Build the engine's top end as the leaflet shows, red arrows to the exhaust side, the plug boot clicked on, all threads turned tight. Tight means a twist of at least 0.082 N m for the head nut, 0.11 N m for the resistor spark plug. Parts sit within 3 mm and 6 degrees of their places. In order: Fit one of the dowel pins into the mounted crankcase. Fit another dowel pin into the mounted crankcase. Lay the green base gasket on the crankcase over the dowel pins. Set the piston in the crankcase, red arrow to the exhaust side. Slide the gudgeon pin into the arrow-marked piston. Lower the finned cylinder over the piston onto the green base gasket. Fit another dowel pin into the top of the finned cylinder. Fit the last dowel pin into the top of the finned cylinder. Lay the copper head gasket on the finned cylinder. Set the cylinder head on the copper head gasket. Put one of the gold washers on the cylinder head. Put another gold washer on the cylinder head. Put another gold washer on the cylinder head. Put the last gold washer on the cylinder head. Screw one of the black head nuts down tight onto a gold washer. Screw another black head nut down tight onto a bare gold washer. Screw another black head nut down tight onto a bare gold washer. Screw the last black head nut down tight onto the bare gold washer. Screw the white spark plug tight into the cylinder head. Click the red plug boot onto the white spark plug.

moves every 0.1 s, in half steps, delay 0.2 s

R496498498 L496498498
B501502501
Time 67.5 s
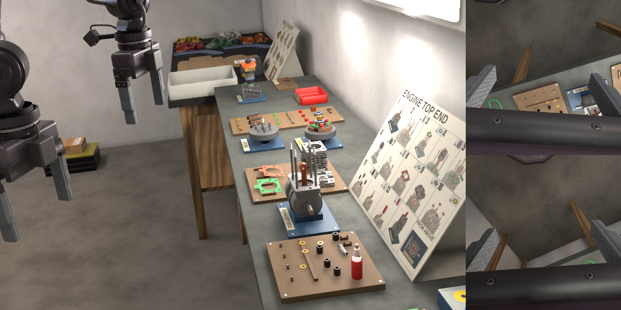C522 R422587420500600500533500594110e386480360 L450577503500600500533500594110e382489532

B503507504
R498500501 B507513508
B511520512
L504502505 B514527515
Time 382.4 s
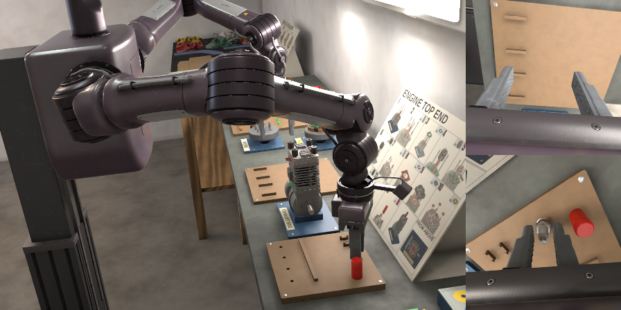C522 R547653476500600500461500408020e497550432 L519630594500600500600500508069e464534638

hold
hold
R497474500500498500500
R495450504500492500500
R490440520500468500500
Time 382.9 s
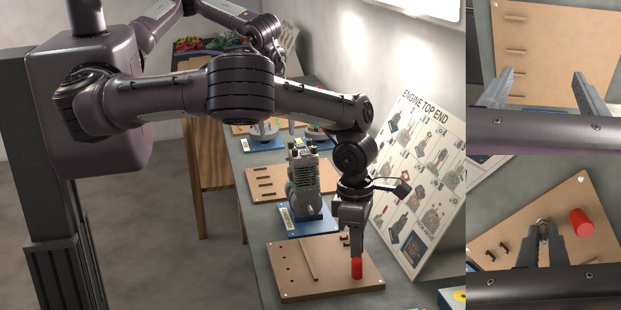C522 R547653476500600500461500408011e497550432 L519630594500600500600500508069e464534638

R485442537500440500500
R482442549500420500500
R480444556500410500500e503452538
R480444556500406500500
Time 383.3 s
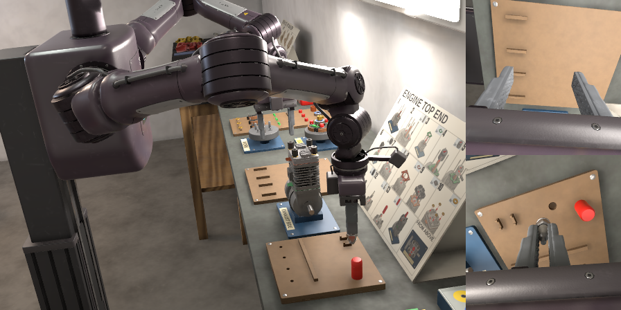C522 R545640482500600500493500400011e496543432 L519630594500600500600500508069e464534638

R480444553500406500500
R480444553500406500500
R480442556500406500500
R480442556500406500500
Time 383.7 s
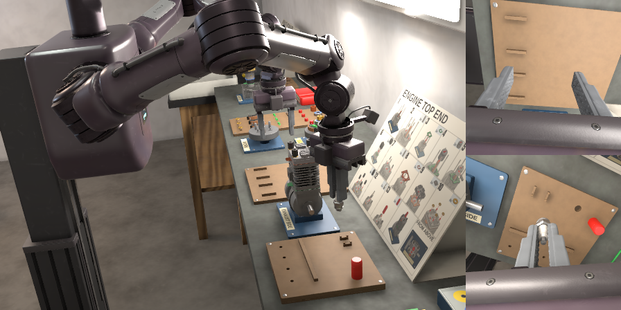C522 R541628494500600500561500421011e495533439 L519630594500600500600500508069e464534638

R480444556500406500500e489454548
R480444556500406500500e486452551
R478444554500406500500
R480444553500406500500
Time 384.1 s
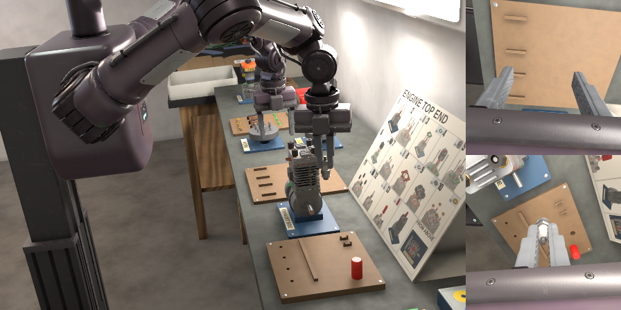C522 R537615507500600500598499481011e493523448 L519630594500600500600500508069e464534638

R481446555501406502500
R479458559501406502500
R477474563500408500500
R478494560500418500500
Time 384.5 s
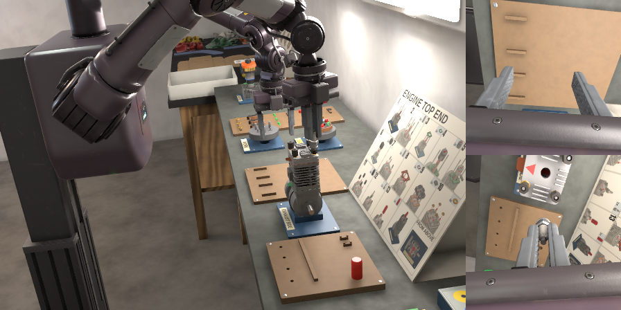C522 R533603520500600500586500551011e489513459 L519630594500600500600500508069e464534638

R480514550500432500500
R488532527500460500500
R495538506
R498524497
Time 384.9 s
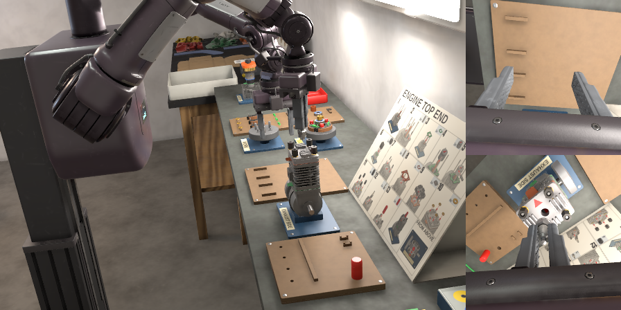C522 R529604532500600499545501589011e486509470 L519630594500600500600500508069e464534638

R499506496
hold
hold
hold
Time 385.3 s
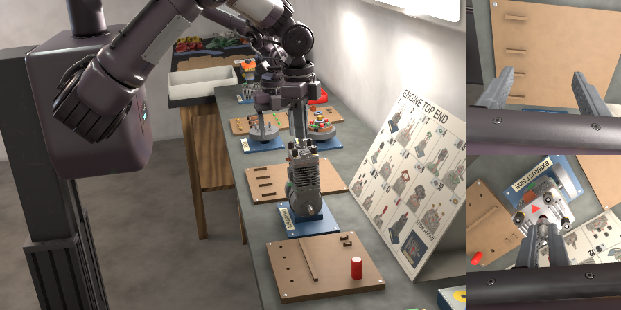C522 R529608532500600500543500590011e488512471 L519630594500600500600500508069e464534637

hold
hold
R498500494
hold
hold
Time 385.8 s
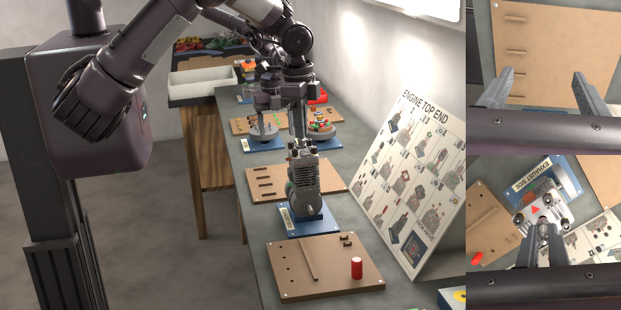C522 R529608533500600499543500590011e488512471 L519630594500600500600500508069e464534638

hold
R496504498
R498510497
R499512498
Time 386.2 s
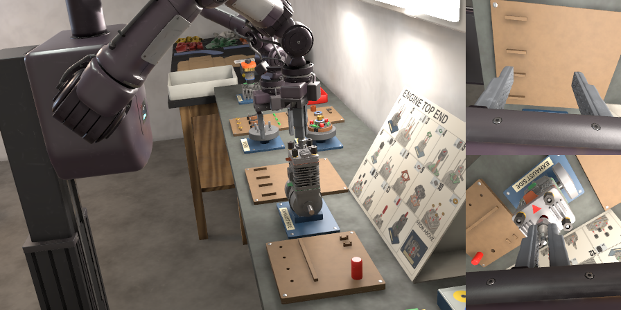C522 R529609532500600500543500590011e488512471 L519630594500600500600500508069e464534638

R499510498502500499500
hold
hold
R498500497500544500500
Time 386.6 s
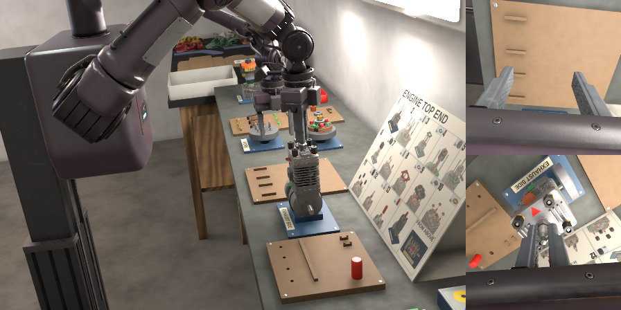C522 R529611532500600500543500590011e489513471 L519630594500600500600500508069e464534638

R498500497500588500500
R498500497502604499500
R498500497502606499500
R498500497500606500500
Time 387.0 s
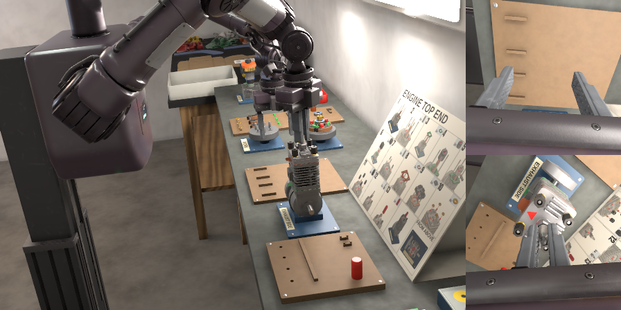C522 R529611532500600500577500564011e491515470 L519630594500600500600500508069e464534638

R498500497501606502500e515524496
R496500498502606499500
R496500498502604499500e510516500
R498500497501604502500e507510502
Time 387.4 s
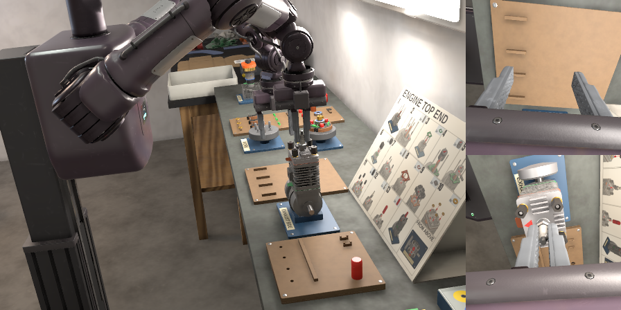C522 R529611532500600500599500488011e495520467 L519630594500600500600500508069e464534638

R496500498500606500500e504506505
R496500498500606500500e504506502
R496500498501604502500e501500504
R496500498500606500500
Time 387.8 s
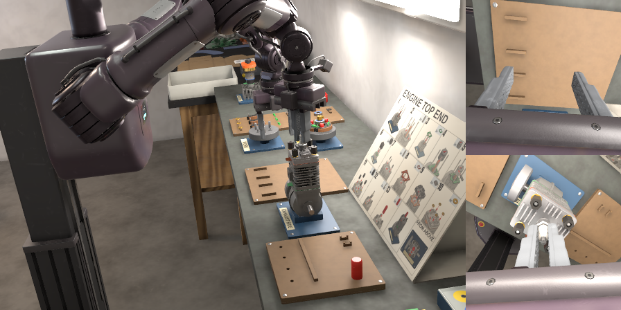C522 R529611532500600500561500420011e496522467 L519630594500600500600500508069e464534638

R496500498500606500500e502504503
R496500498503604500500e500500503
R496500498500604500500e499500506
R496500498500606500500e499500506
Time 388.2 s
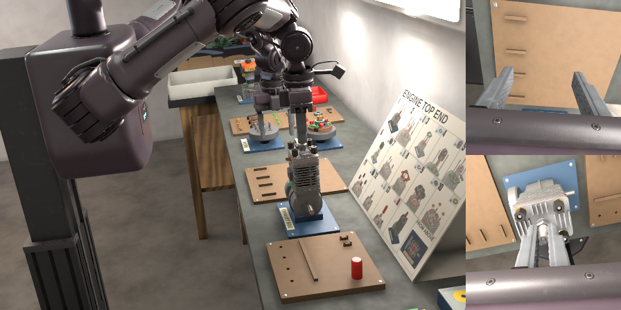C522 R529611532500600500485500401011e496523467 L519630594500600500600500508069e464534638

R496500498500606500500e502504503
R496500498500606500500e502504503
R496500498503606500500e504504502
R496500498502606499500e501500504
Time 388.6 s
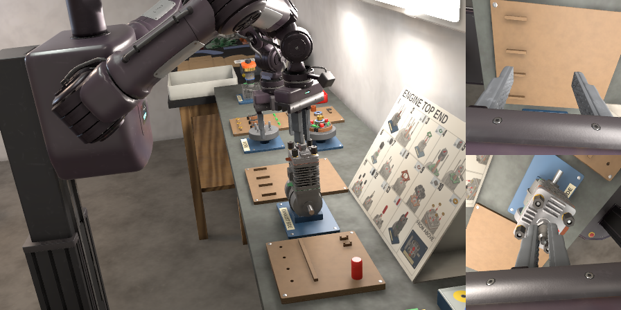C522 R529611532500600500418500443011e496522467 L519630594500600500600500508069e464534638

R496500498500604500500e502506503
R496500498501604502500e502506503
R496500498501606502500e502504503
R496500498500606500500e501502504
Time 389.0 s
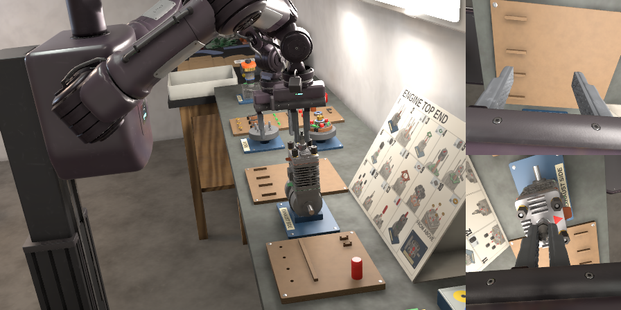C522 R529611532500600500402500519011e496522467 L519630594500600500600500508069e464534638

R496500498500598500510
R496500498500560500507
R496500498503522500500
hold
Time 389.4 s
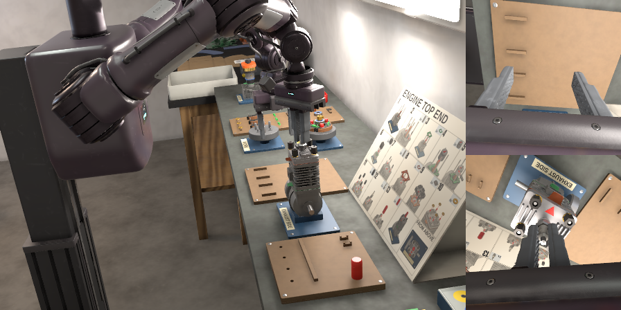C522 R529611532500600499440501580011e497523467 L519630594500600500600500508069e464534638

R499498496500500500500
hold
R499498498
hold
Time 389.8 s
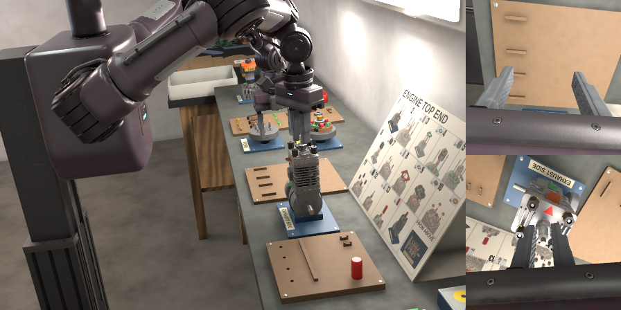C522 R529612532500600500444500583018e497524466 L519630594500600500600500508069e464534638

hold
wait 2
R498500497500454500500e493486510
R498500497500410500500
R497498500500396500500
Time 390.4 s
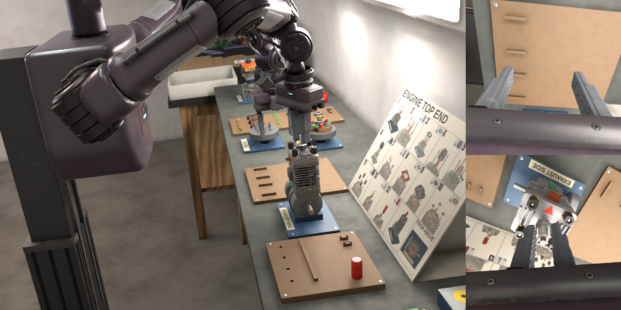C522 R529611532500600500444500583018e497524466 L519630594500600500600500508069e464534638

R497498500500396500500e484476515
R498498497502394499500
R498498497502394499500
R498498497500394500500e482478519
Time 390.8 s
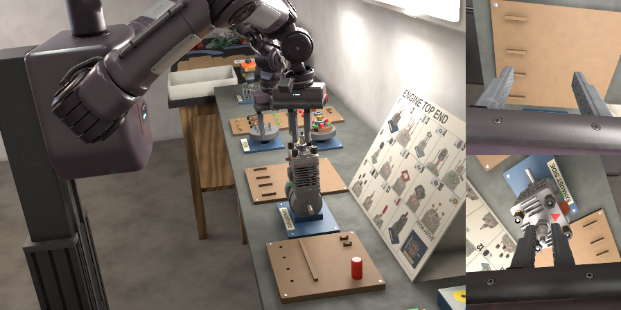C522 R529612532500600500403500523018e494519468 L519630594500600500600500508069e464534638

R498498497499396498500
R499498498500396500500
R499498498500396500500e481478522
R499498498502396499500
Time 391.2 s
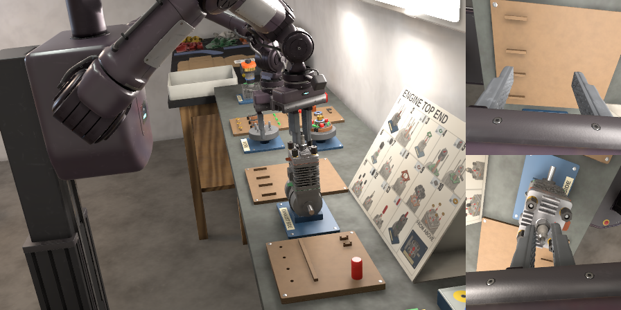C522 R529611532500600500416500446018e490513471 L519630594500600500600500508069e464534638

R498500497500394500500
R496500495500394500500e494496512
R498498497500396500500e501502502
R499498498500396500500e506506501
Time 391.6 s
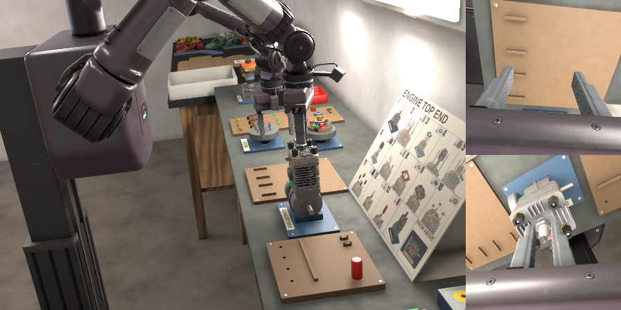C522 R529612532500600500481500402018e485508475 L519630594500600500600500508069e464534638

R499500498500394500500e504506502
R496500498500394500500e502502503
R496498498500396500500e501500504
R498498497500396500500e502504503
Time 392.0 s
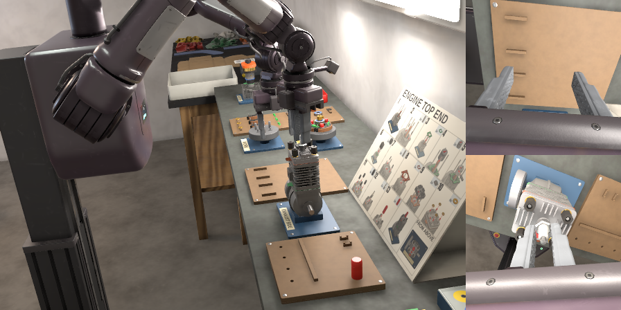C522 R529612532500600500558500418018e485509475 L519630594500600500600500508069e464534637

R498500497500394500500e504506502
R499498498500394500500e502502503
R498498497500396500500e501500504
R498498497500394500500e502504503
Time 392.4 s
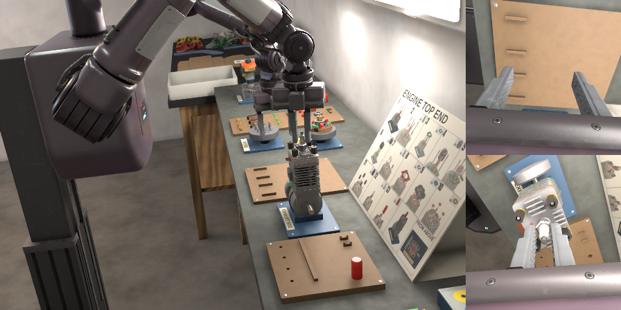C522 R529612532500600500599500485018e485508475 L519630594500600500600500508069e464534638

R498498497500394500500e504506502
R499498498500396500500
R499500498500402500500
R496498498500438500500
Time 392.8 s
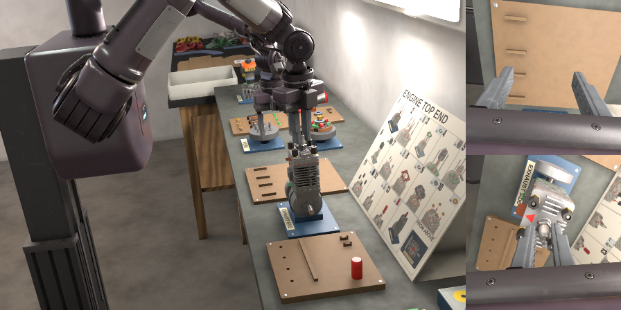C522 R529611532500600500579500561018e485508474 L519630594500600500600500508069e464534638

R496498498
hold
R500500497500500500483
hold
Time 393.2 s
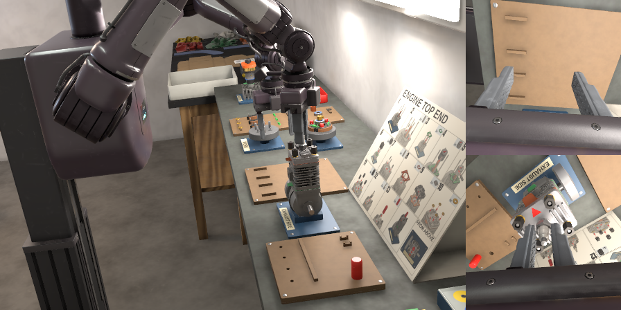C522 R529611532500600500543500590018e482506477 L519630594500600500600500508069e464534638

hold
R496498498
hold
hold
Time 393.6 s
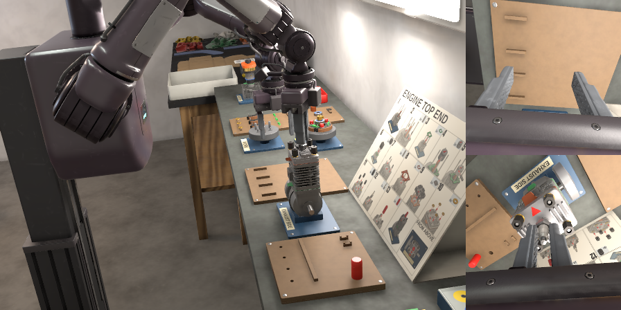C522 R529612532500600500543500590012e482506477 L519630594500600500600500508069e464534638

R496498498500508500500
R496498498500546500500
R496498498502584499500
R496498498503602500500
R496498498503606500500
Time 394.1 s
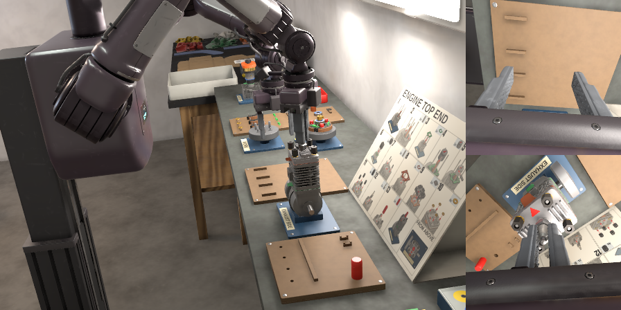C522 R529612532500600499556500583011e483507476 L519630594500600500600500508069e464534638

R496498498502606499500
R496498498500606500500
R496498498500606500500
R496498498502606499500
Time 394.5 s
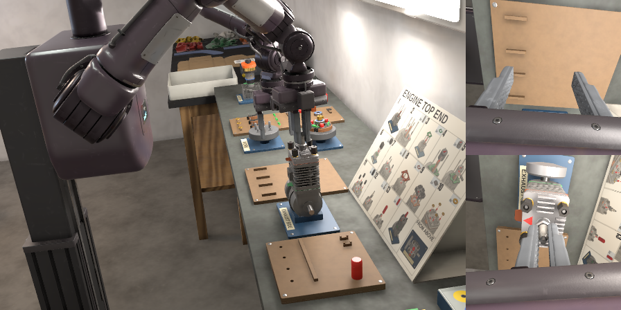C522 R529612532500600500598500519011e489512472 L519630594500600500600500508069e464534638

R496498498502606499500
R496498498502604499500
R496498498503604500500
R496498498501606502500
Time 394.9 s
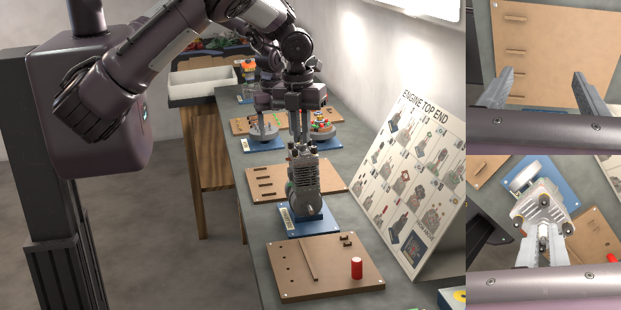C522 R529612532500600500581500442011e493518468 L519630594500600500600500508069e464534638

R496498498500606500500e510514503
R498498497500606500500e504504505
R498498497500604500500e499498506
R498498497500604500500e501504504
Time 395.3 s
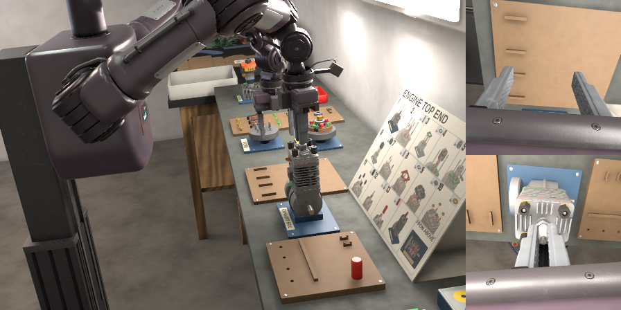C522 R529612532500600500515500401011e496523466 L519630594500600500600500508069e464534638

R498498497500606500500e501502504
R498498497500606500500e501502504
R498498497500606500500e501500504
R498498497502606499500e502504503
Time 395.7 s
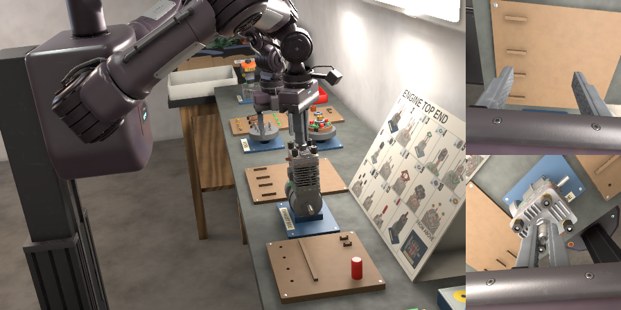C522 R529612532500600500439500421011e496523467 L519630594500600500600500508069e464534638

R498498497502606499500e501504502
R498498497500606500500e499500506
R498498497500604500500e501502504
R498498497500604500500e501500504
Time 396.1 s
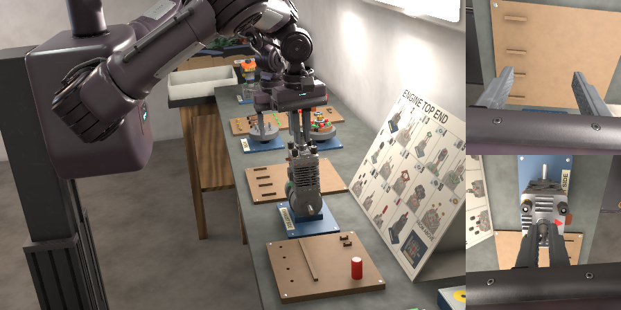C522 R529612532500600500401500489011e496523466 L519630594500600500600500508069e464534638

R495498496500606500500e502504503
R495498496500598500510e501500504
R495498496500562500507
Re499498506
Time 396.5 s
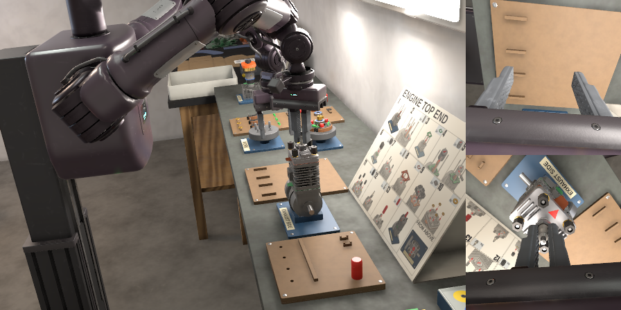C522 R529612532500600500423500564011e497523467 L519630594500600500600500508069e464534638

hold
hold
hold
R499500498
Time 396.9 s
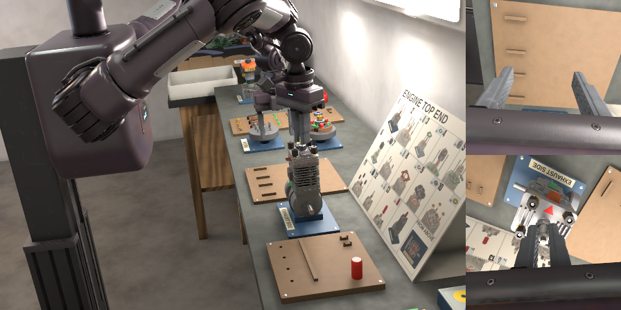C522 R529612532500600500444500583018e496522467 L519630594500600500600500508069e464534638

hold
hold
hold
hold
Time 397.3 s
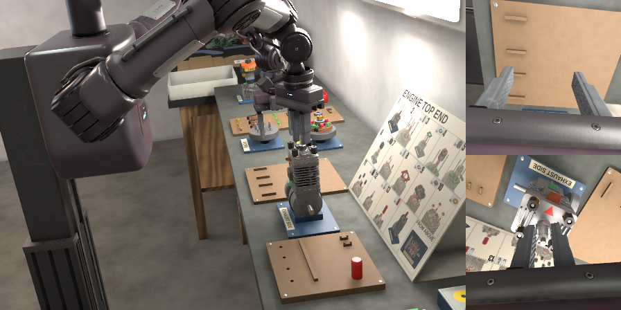C522 R529612532500600500443500582018e496522467 L519630594500600500600500508069e464534638

hold
R498498497500456500500
R499498498500412500500e486480511
R499498498500396500500
R496498498500394500500
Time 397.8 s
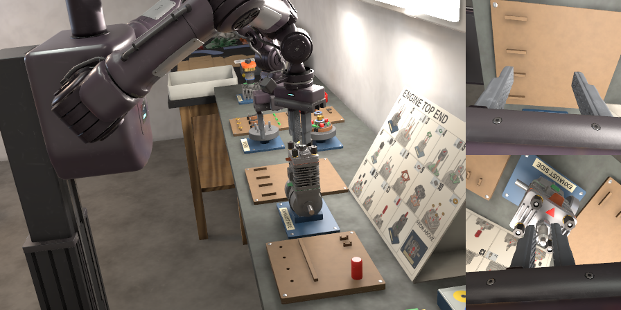C522 R529612532500600500426500567018e496522467 L519630594500600500600500508069e464534638

R496498498500394500500e484476515
R498498497500396500500
R499498496500396500500e481476517
R498500497500394500500
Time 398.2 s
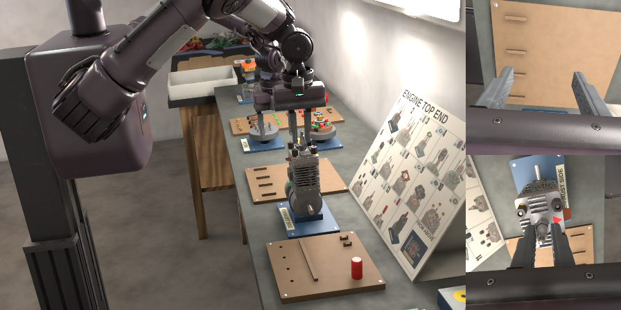C522 R529612532500600500400500493018e492516470 L519630594500600500600500508069e464534638

R499498498500396500500
R499498498502396499500e480480520
R498498497502394499500e487488512
R496498498500394500500e498500507
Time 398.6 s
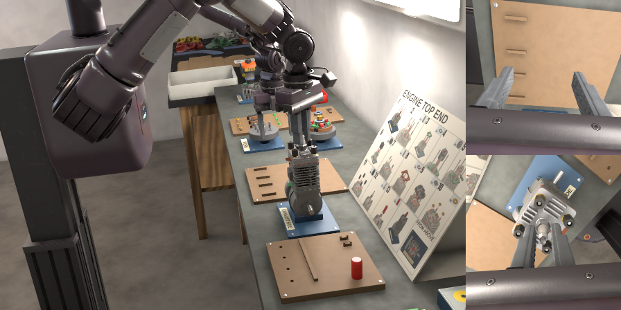C522 R529612532500600500436500423018e487511473 L519630594500600500600500508069e464534638

R498498497500396500500e502504506
R498498497500396500500e501502504
R498498497500394500500e504504502
R498498497500394500500e505504504
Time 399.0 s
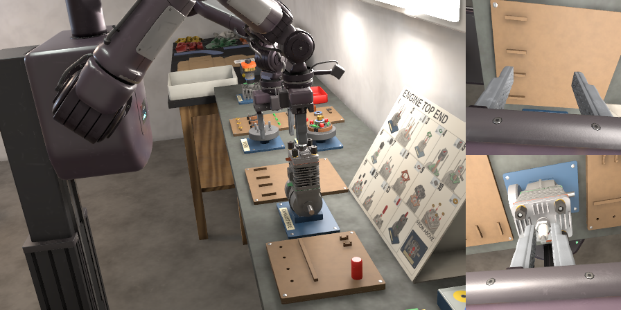C522 R529612532500600500511500401018e485509474 L519630594500600500600500508069e464534638

R499500498500396500500e502502506
R499500498500396500500e502502506
R498498497500394500500e504504502
R496498498500394500500e504504502
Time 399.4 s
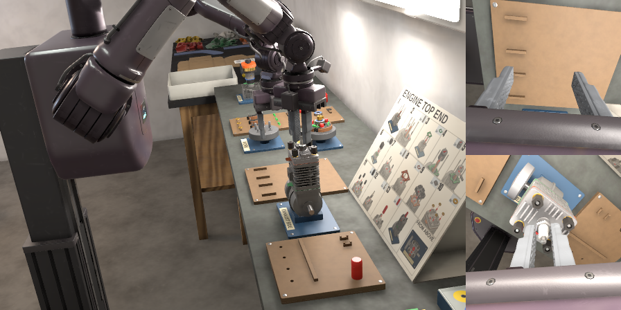C522 R529612532500600500579500439018e485508475 L519630594500600500600500508069e464534638

R496498498500396500500e501504504
R498498497500396500500e499502506
R498498497500394500500e499500506
R499498498500394500500e500500507
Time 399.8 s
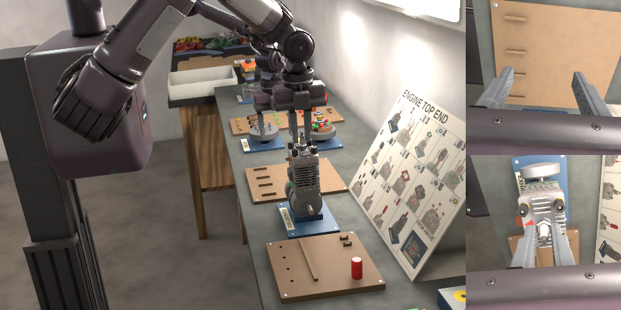C522 R529612532500600500599500515018e485508474 L519630594500600500600500508069e464534638

R499500498500394500500e500502507
R499498498500402500500
R498498497500440500500
hold
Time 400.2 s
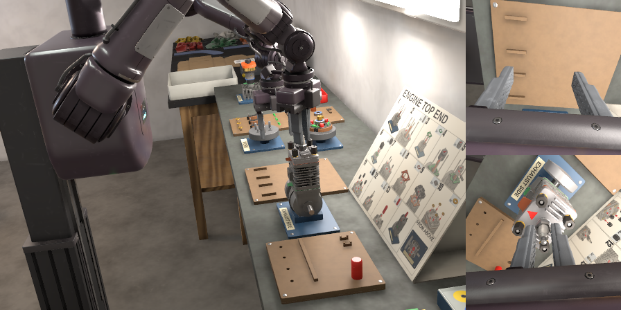C522 R529612532500600500558500581018e484508475 L519630594500600500600500508069e464534638

hold
R498498497500500500483
hold
hold
hold
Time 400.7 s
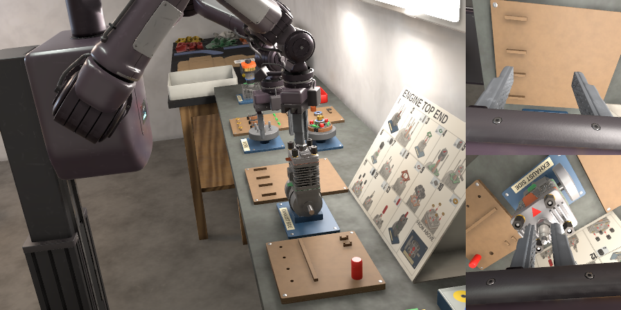C522 R529611532500600500543500590018e483507476 L519630594500600500600500508069e464534638

hold
hold
R498500497500508500500
R498500497500546500500
R498500497500584500500
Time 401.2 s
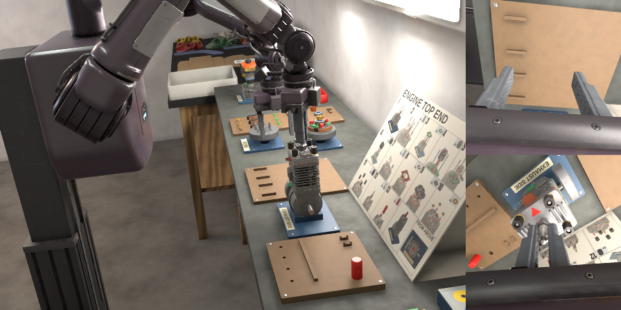C522 R529611532500600500544500590010e483507476 L519630594500600500600500508069e464534638

R498500497500602500500
R498500497502604499500
R498500497502604499500
R498500497500606500500
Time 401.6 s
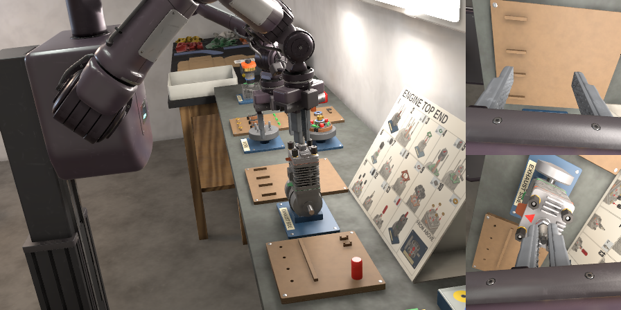C522 R529611532500600500588500547010e486510473 L519630594500600500600500508069e464534638

R498500497500606500500
R498500497502604499500
R498500497500604500500
R496500498500606500500
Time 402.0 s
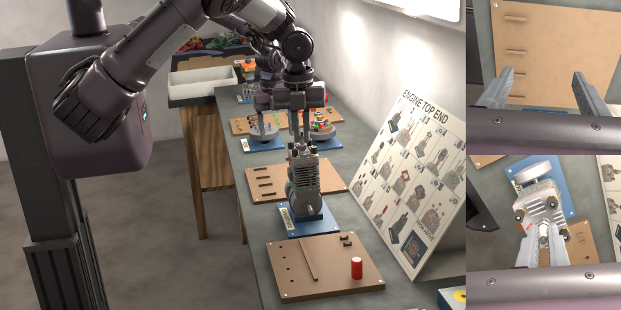C522 R529612532500600500595500469010e492516470 L519630594500600500600500508069e464534638

R495500496502606499500e515524493
R495500496500604500500
R495500496500604500500e510514500
R496500498501606502500e507508502
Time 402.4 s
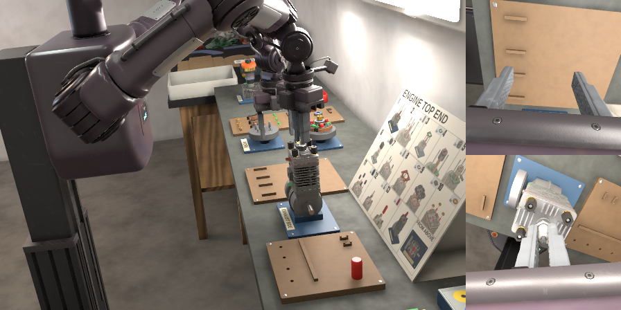C522 R529612532501600500543500410010e495521467 L519630594500600500600500508069e464534638

R496500498501604502500e500500507
R496500498500604500500e499500506
R496500498500606500500e501502504
R496500498500606500500e502506503
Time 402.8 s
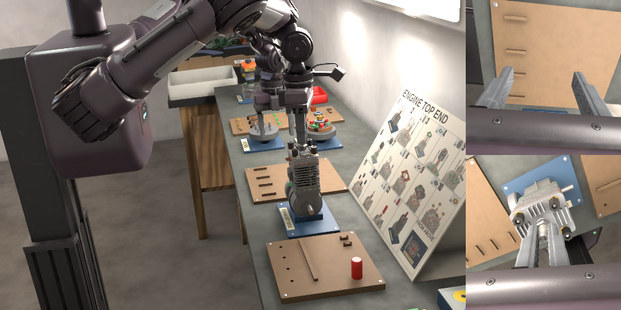C522 R529612532500600500465500406010e496522467 L519630594500600500600500508069e464534638

R496500498500604500500e501504504
R496500498500604500500e501500504
R496500498500606500500e502502503
R496500498500606500500e502504503
